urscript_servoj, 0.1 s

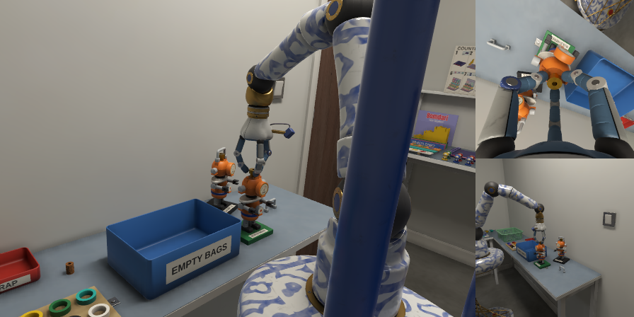R joints 27 26 25 98 -13 60 -104, 521 -63 1002, 0 -1 -100, -28 96 0, 27, tips 0 -21 146, 18 11 146, -19 11 146. Torso joints 538. Base. Camera -282 422 1305, 85 -45 -28, -46 -89 6
servoj([0.4652, 0.4493, 0.4329, 1.7020, -0.2195, 1.0391, -1.8083])
rq_move(207)
set_thumb([0.000, -0.021, 0.146])
set_index([0.018, 0.011, 0.146])
set_middle([-0.019, 0.011, 0.146])
set_torso([0.538])
set_base([0.000, 0.000, 0.0000])

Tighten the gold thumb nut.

servoj([0.5416, 0.4666, 0.5364, 1.7040, -0.2760, 1.0448, -2.2602])
rq_move(221)
set_thumb([0.000, -0.017, 0.146])
set_index([0.014, 0.008, 0.146])
set_middle([-0.015, 0.009, 0.146])
